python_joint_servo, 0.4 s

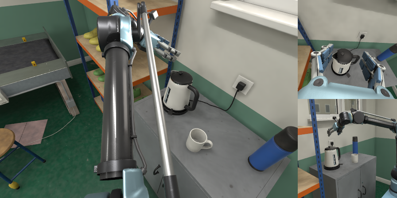R joints -61 5 76 -58 78 -97, 753 443 385, 82 -22 -52, -26 -97 0, 90. Camera 302 12 704, 44 54 -71, 80 -60 5
arm.servo_j([-1.057, 0.090, 1.323, -1.018, 1.354, -1.701])
arm.gripper.move(0.090)

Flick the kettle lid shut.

finish()
